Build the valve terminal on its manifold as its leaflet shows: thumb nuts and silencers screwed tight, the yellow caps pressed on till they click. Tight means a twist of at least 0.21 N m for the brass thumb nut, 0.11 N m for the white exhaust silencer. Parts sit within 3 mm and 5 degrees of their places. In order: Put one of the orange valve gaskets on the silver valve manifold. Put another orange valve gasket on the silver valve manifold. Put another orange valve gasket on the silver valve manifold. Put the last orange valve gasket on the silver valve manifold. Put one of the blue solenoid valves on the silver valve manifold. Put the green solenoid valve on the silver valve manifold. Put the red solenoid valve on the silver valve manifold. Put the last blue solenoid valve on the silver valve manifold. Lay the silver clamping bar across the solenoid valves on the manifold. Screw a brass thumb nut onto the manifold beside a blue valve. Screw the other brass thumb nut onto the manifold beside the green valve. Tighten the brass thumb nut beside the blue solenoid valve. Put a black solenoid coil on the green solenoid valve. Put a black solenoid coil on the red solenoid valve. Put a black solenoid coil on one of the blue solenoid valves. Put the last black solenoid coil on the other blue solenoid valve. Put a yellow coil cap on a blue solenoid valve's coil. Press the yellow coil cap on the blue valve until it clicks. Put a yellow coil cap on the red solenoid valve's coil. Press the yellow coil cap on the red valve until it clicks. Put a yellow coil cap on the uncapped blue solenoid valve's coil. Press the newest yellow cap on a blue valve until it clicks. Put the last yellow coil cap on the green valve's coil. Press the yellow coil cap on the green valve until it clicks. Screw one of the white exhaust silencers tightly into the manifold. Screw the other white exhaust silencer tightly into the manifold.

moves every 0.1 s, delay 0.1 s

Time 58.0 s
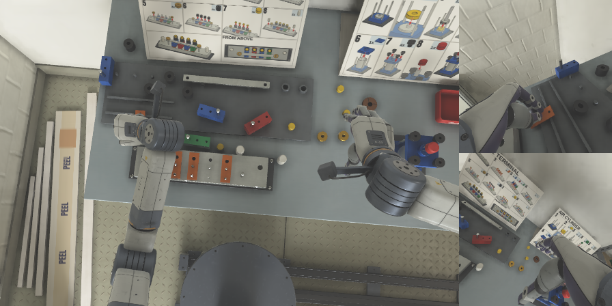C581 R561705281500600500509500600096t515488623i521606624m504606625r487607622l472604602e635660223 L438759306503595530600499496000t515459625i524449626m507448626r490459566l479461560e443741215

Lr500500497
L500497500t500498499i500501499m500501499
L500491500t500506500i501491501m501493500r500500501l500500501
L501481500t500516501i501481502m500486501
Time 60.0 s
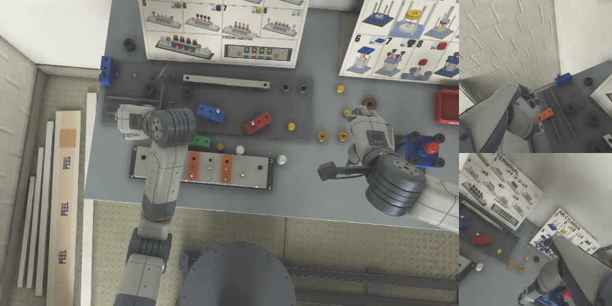C581 R561705281500600500509500600096t515488623i521606624m504606625r487607622l472604602e635660223 L446736306503595530600499496035t515478624i524429625m506428625r490460565l478461560e452737224

L479527495e488509481
L483538496499501501500
L489543497
L495540499
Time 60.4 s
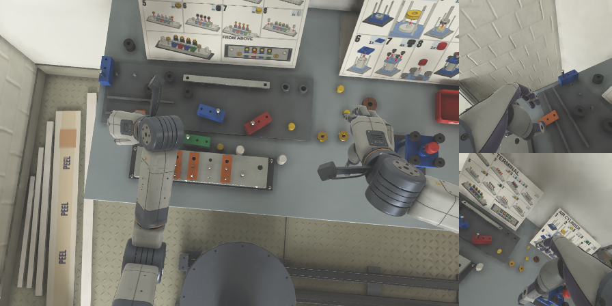C581 R560705281500600500509500600096t515488623i521606624m504606625r487607622l472604602e635660223 L438747304502596528600500495035t515478624i524429625m506428625r490460565l478461560e449740218

L498532499
L500521500
L500511500
L500504500
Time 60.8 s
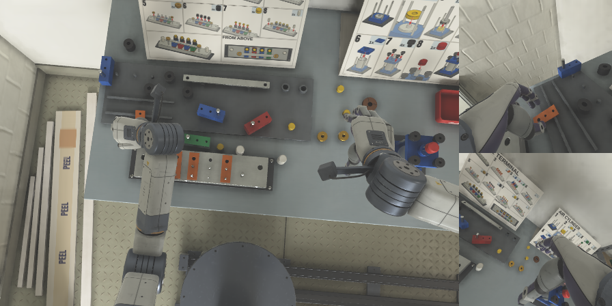C581 R561705281500600500509500600096t515488623i521606624m504606625r487607622l472604602e635660223 L438758304502596529600500495035t515478624i524429625m506428625r490460565l478461560e449743212

hold
hold
hold
L500506501
L500512503500501499500
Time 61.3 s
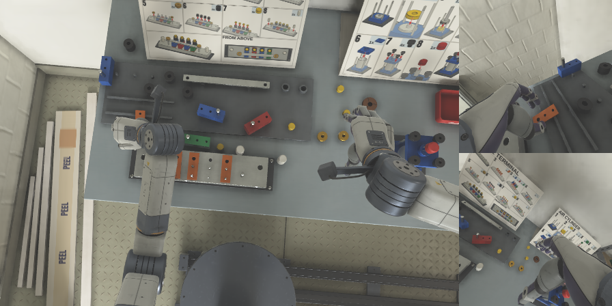C581 R561705281500600500509500600096t515488623i521606624m504606625r487607622l472604602e635660223 L438759304502596529600500495035t515478624i524429625m506428625r490460565l478461560e449743212

L500516504
L500513504
L500509502
hold
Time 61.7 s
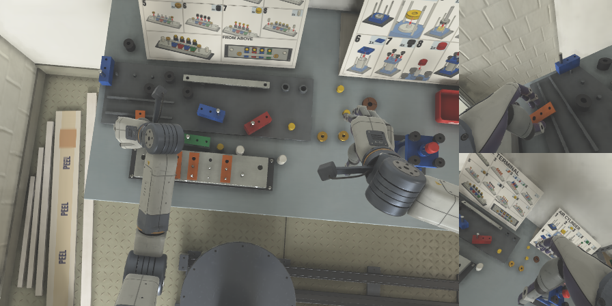C581 R561705281500600500509500600096t515488623i521606624m504606625r487607622l472604602e635660223 L438764305503596529600499494035t515478624i524429625m506428625r490460565l478461560e449743211

hold
Lt500495500i500505500m500505500
hold
Li500505500m500505500
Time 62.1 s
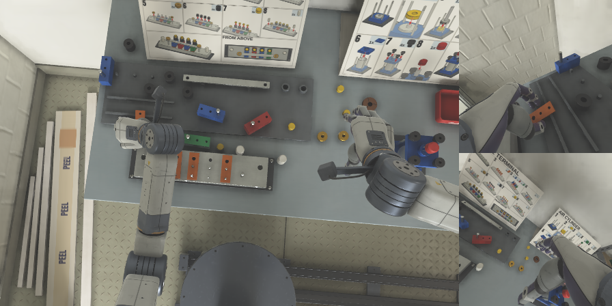C581 R561705281500600500509500600096t515488623i521606624m504606625r487607622l472604602e635660223 L438765305503596529600499494030t515476624i524431625m506430625r490460565l478461560e449743211

Lt500496500i500505500m500505500
Lt500496500i500505500m500505500
Lt500496500i500505500m500505500
Lt500496500i500506500m500505500
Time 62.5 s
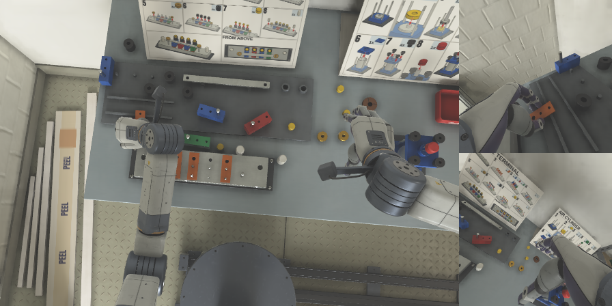C581 R561705281500600500509500600096t515488623i521606624m504606625r487607622l472604602e635660223 L438765305503596529600499494019t515471624i524437626m506437625r490460565l478461560e449743211

Lt500496500i500506500m500505500
Lt500496500i500506500m500499500
Lt500496500i500506500m500498500
Lt500501500i500506500
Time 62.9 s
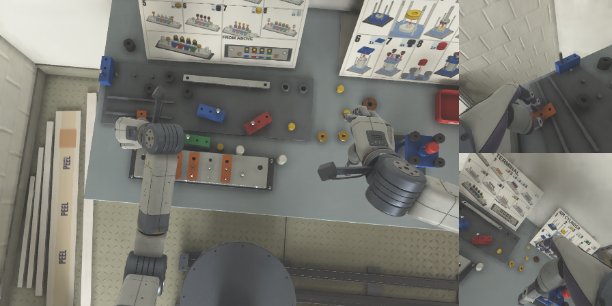C581 R561705281500600500509500600096t515488623i521606624m504606625r487607622l472604602e635660223 L437764305503596529600499494011t515468625i524444626m506440626r490460565l478461560e449743211

Lt500497499i499502499m500503499
Lt501492498i499503498m500506499r500500498l501499498
L501501500500500500500r500500497
Lt501492498m500504499l501500497
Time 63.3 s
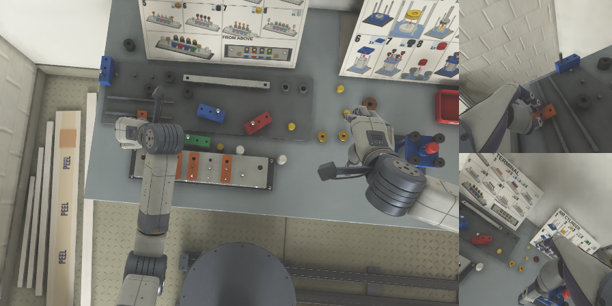C581 R561705281500600500509500600096t515488623i521606624m504606625r487607622l472604602e635660223 L438764305503596529600499494010t515468625i524445626m507441625r490460565l479461559e449743211

L500501500r500500497l500500497
Lm499504498r500500497
Ll500500498
Lr499500497l500499498
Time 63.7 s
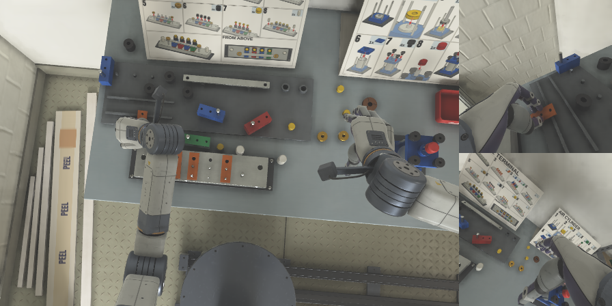C581 R561705281500600500509500600096t515488623i521606624m504606625r487607622l472604602e635660223 L438764305503596529600499494010t515467625i524445626m506441626r491460561l479461555e449743211

hold
L500499500
L500496499r500499499l500499498e496499500
L500493498
L499491498
